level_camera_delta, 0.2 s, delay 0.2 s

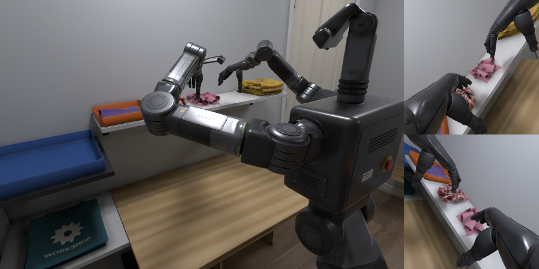R 125 169 1093, -24 96 17, -82 -29 49, 96, tips 15 -10 124, 21 100 126, 4 104 126, -13 105 121, -27 100 105. L -31 170 1004, -5 96 29, 8 29 -95, 96, tips 15 11 124, 21 -103 125, 4 -104 126, -13 -104 122, -28 -100 105. Base. Camera 1493, -2 35 94, 100 5 0

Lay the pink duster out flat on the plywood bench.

R502514532503505501500t500500500i500502499m500500500r500500500l499503498 L503514536502495502499t500500500i500499500m500500500r500500500l499497498 B500500500
